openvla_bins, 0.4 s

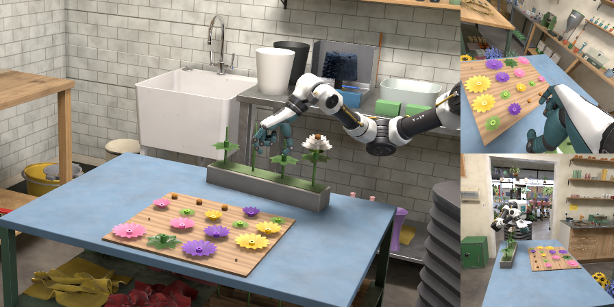R 122 1 1970, -6 99 13, -99 -4 -14, 37, tips 15 11 113, 15 82 114, 7 43 74, -10 40 66, -21 39 60. Base. Camera 1702, 6 -95 -32

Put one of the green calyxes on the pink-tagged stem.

133 184 113 124 212 155 98 128 128 128 128 128 128 128 128 128 128 128 128 128 128 128 128 128 128
